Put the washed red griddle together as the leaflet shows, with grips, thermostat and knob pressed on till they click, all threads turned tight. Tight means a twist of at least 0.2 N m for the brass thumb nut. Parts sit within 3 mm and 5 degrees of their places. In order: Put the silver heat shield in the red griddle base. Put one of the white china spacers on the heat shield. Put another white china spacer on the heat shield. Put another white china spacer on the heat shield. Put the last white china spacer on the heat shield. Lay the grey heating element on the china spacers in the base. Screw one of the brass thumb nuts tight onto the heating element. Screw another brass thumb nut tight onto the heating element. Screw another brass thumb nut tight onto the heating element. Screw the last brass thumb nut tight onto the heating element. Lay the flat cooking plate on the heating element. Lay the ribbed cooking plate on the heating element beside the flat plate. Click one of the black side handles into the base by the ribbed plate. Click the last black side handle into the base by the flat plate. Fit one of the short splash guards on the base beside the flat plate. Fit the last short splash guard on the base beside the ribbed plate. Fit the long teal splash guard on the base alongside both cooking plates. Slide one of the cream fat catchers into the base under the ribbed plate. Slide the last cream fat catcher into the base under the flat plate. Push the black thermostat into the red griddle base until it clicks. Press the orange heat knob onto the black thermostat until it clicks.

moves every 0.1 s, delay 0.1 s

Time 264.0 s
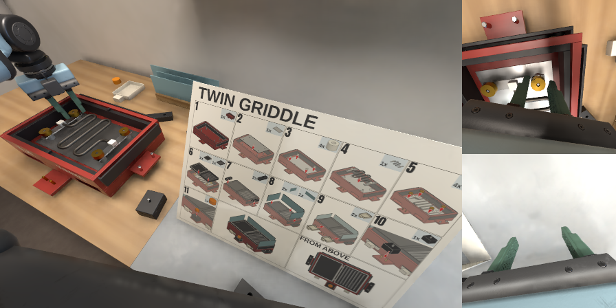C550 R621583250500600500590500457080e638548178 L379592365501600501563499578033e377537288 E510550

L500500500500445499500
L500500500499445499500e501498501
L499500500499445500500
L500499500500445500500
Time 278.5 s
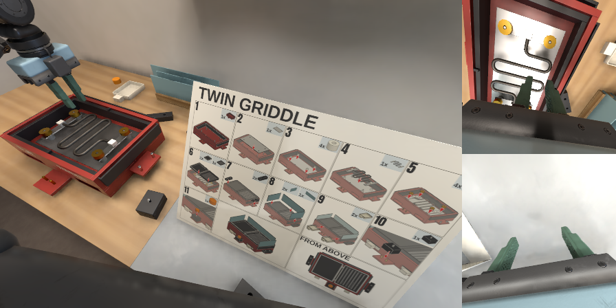C550 R621583250500600500590500457080e638548178 L397576357503600500534499594024e374532284 E510550

L548499477498501497500
L549501478498502497500
L549502480499502497500
L549504483499502497500e509498509
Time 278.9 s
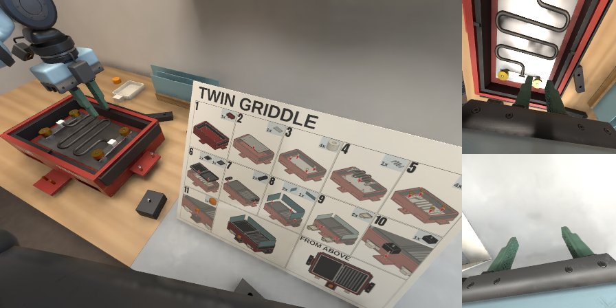C550 R621583250500600500590500457080e638548178 L418576347507600498536500593024e374532284 E510550

L550506485498502497500e513498513
L551508489498502497500e518499517
L551509493498501497500e521500519
L551509497499501497500e525500521
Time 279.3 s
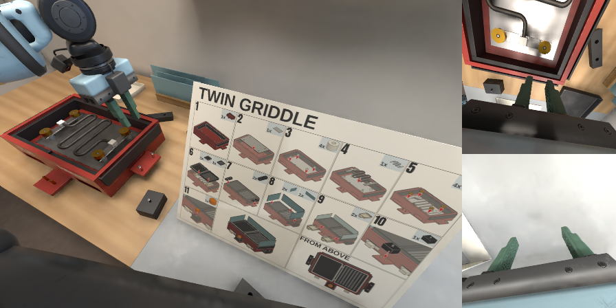C550 R621583250500600500590500457080e638548178 L440578341510599495539500592024e380532290 E510550

L550510501499502497500e528502521
L550511505499502497500e532504522
L550510509499502497500e535503521
L549509512499502497500e538504520
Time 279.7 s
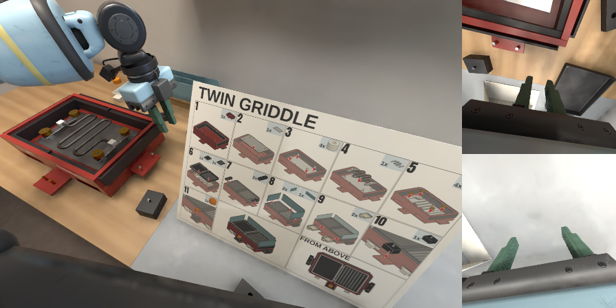C550 R621583250500600500590500457080e638548178 L463582341514599493541500591024e393532299 E510550

L546508514499502497500e538504517
L538507512
L527504509500501499500
L515502506
